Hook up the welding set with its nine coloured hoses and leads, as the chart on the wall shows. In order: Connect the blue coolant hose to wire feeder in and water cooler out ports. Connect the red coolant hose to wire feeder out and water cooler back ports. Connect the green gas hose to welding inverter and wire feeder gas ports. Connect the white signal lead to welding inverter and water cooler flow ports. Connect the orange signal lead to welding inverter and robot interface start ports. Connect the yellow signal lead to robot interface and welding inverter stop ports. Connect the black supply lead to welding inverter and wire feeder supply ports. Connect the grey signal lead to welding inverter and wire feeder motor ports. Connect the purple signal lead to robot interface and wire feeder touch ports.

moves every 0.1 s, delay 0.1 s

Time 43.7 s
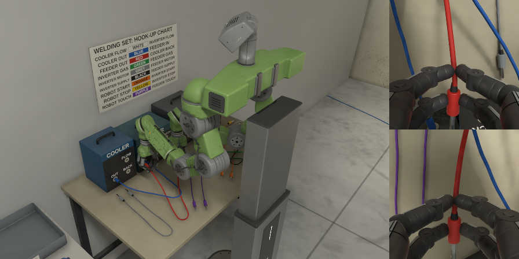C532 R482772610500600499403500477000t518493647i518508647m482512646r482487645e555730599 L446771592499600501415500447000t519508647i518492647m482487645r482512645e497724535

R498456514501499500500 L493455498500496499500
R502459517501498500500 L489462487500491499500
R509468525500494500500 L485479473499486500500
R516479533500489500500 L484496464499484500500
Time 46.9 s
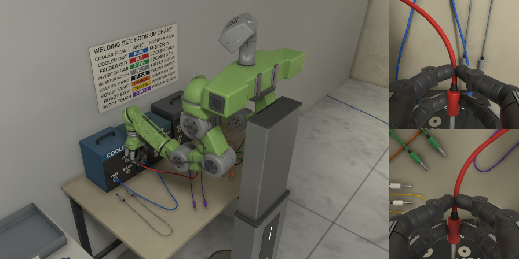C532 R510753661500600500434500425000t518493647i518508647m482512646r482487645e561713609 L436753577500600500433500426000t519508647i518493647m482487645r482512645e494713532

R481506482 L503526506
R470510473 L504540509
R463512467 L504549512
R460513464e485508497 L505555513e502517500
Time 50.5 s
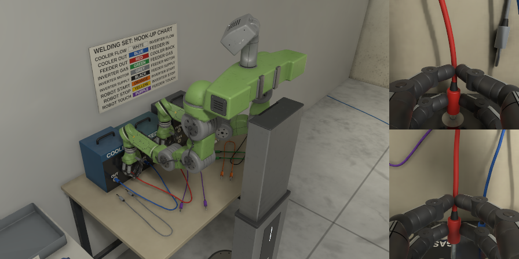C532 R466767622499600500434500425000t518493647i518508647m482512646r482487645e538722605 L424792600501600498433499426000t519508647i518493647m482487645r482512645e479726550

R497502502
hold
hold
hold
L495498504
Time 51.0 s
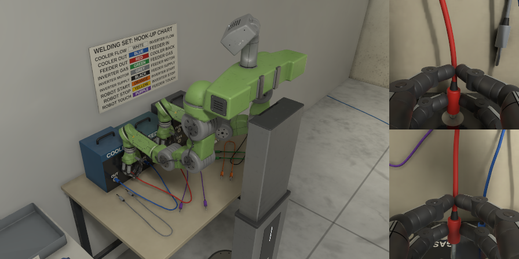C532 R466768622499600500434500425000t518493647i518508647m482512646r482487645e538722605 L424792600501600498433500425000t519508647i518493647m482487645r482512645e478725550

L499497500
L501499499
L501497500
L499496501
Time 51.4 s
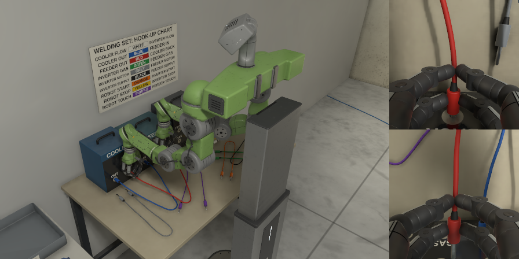C532 R465768623500600500434500425000t518493647i518508647m482512646r482487645e538722605 L424792601501600499433500425000t519508647i518493647m482487645r482512645e480726548

L497497503
L495497505
L494497506
L492497508
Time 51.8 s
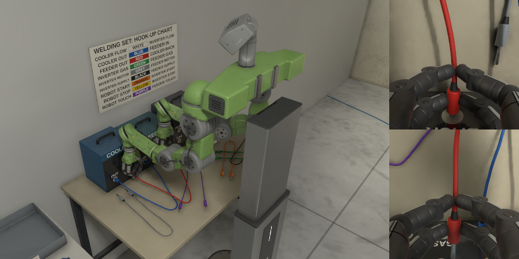C532 R465768623500600500434500425000t518493647i518508647m482512646r482487645e538722605 L424792601501600499433500425000t519508647i518493647m482487645r482512645e479726549

L492497508
L494497506
L495497504
hold
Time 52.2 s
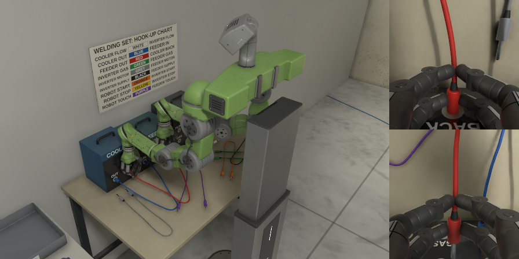C532 R465768623500600500434500425000t518493647i518508647m482512646r482487645e538722605 L422792602501600499434500425000t519508647i518493647m482487645r482512645e478725550

hold
L498498502
L500499500t499470482i500539472
L501500500t499481488i500527482m500526486r500474485
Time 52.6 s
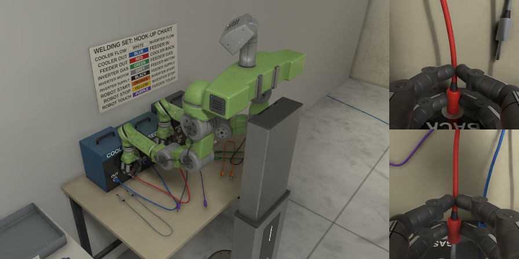C532 R465768623500600500434500425000t518494647i518508647m482512646r482487645e538722605 L422792602500600499434500425000t519508647i518493647m482487645r482512645e478725550

Lt499503497i500500496m500503497r500498497
Lt499519499i500480500m500485501r500515501
L500499500t500522500i500476500m500482501r500518501
Lt500520501i500475502m500480502r500519502
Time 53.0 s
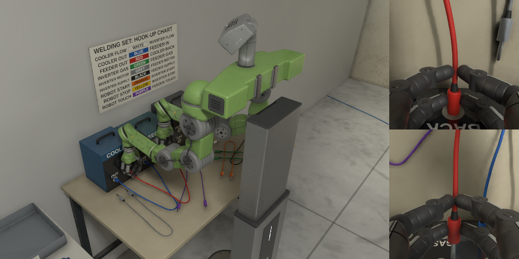C532 R465768623500600500434500425000t518494647i518508647m482512646r482487645e538722605 L423792602500600500434500425006t518512645i518490645m482485645r482515645e479725550

Lt500508501i500489501m500491501r500509501
Lt500501500i500497500m500498500
Lr500499500
Lt500499500i500502500
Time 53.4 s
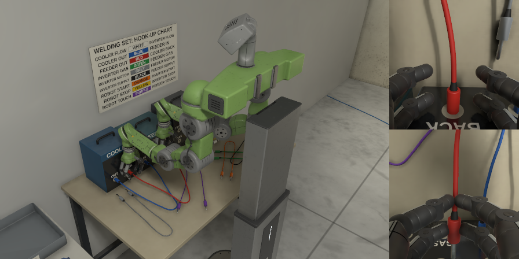C532 R465768623500600500434500425000t518494647i518508647m482512646r482487645e538722605 L422792602500600500434500425045t518530646i518469646m482469646r482531647e479726549

Li500501500m500501500
hold
L502498499
L506490495
L511481490
L515476480
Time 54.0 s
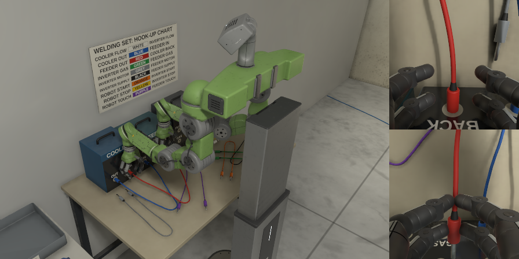C532 R465768623500600500434500425000t518494647i518508647m482512646r482487645e538722605 L424789601500600500434500425044t518530647i518470646m482470646r482530647e480725549

R501500498 L516474471
R497504489 L517474461
R490508479 L517475453
R482512473 L516476450
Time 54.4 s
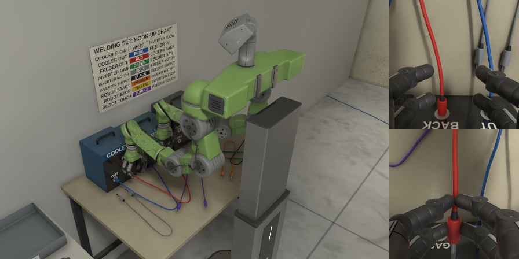C532 R464770620500600500434500425000t518494647i518508647m482512646r482487645e538723604 L430778587499600500434500425044t518530647i518470646m482470646r482530647e488725539

R477513473 L515477452
R477509487 L512482462
R481504503 L509487474
R490500507 L505493487
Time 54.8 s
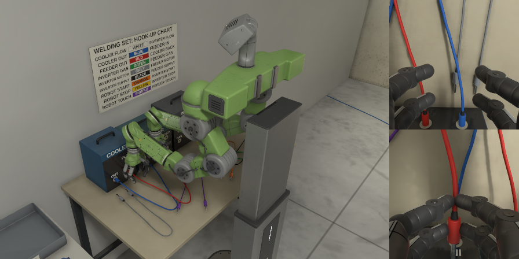C532 R454774612501600500434501425000t518494647i518508647m482512646r482487645e530723602 L435769569499600501434500425044t518530647i518470646m482470646r482530647e498723528

R498499504
hold
R502499500
hold
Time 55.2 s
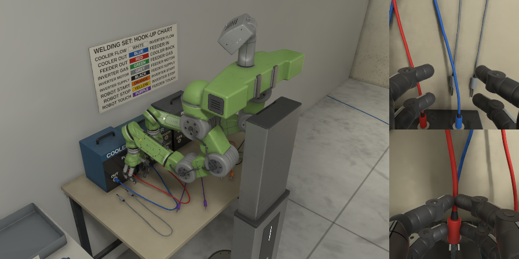C532 R452774614500600500434500425000t518494647i518508647m482512646r482487645e528722603 L436768567500600500434500425044t518530647i518470646m482470646r482530647e500722527

hold
hold
hold
R495499506
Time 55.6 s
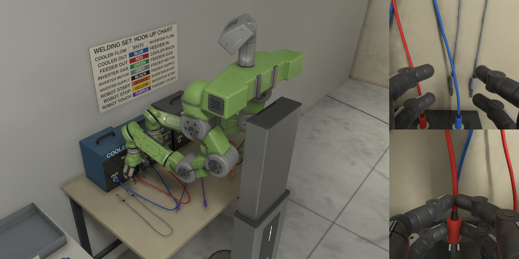C532 R452774614500600500434500425000t518494647i518508647m482512646r482487645e528722603 L436768567500600500434500425044t518530647i518470646m482470646r482530647e500722527

R490498511500499500500e487489506
R488497512 Le500505500
R489497511
R491498510
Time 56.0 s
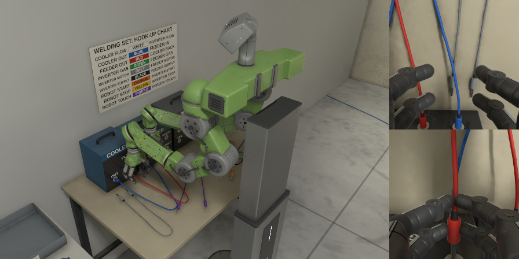C532 R447774618500600500434500424000t518494647i518508647m482512646r482487645e524719604 L436768567500600500434500425044t518530647i518470646m482470646r482530647e500722527

R492496509
R493498509500500501500
R490497511501500502500
R488498513502500502500
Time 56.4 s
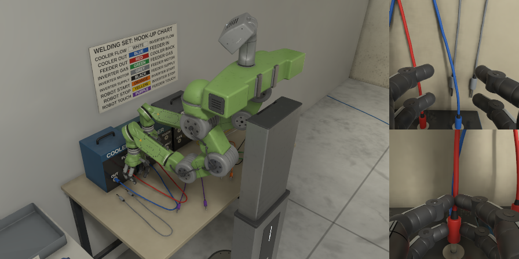C532 R445774621501600499434500424000t518494647i518508647m482512646r482487645e520717606 L436768566500600500434500425044t518530647i518470646m482470646r482530647e500723527

R486499514502500503500
R488499512
R489498512
R491500509
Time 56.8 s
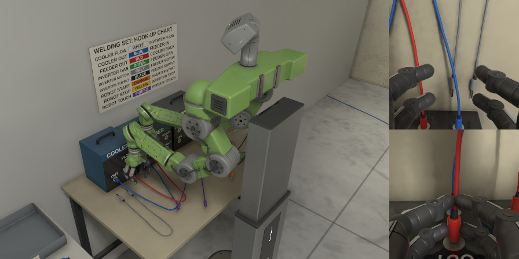C532 R442773623499600501435500424000t518494647i518508647m482512646r482487645e517715608 L437768566500600500434500425044t518530647i518470646m482470646r482530647e500723527

hold
hold
hold
hold
